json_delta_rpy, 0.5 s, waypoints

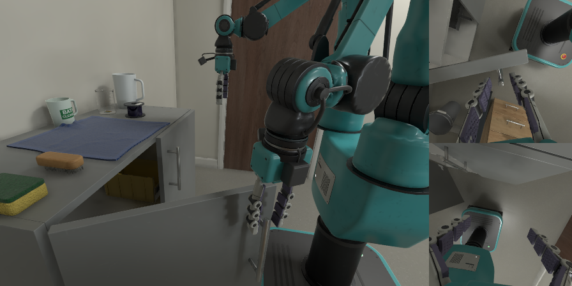R 476 -145 877, 0 0 -100, 0 -100 0, 116. L 310 345 753, 5 -9 -99, -85 -53 1, 42. Camera 354 693 1044, 16 -91 -37, -98 -19 3

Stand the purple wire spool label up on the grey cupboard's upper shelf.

{"right": {"position": {"x": -0.6, "y": -0.5, "z": 0.4}, "rotation": {"roll": 0.1, "pitch": -0.1, "yaw": 0.0}}, "left": {"position": {"x": 33.2, "y": -31.4, "z": 106.0}, "rotation": {"roll": -1.1, "pitch": -1.0, "yaw": 2.1}, "grip": 0.43}}
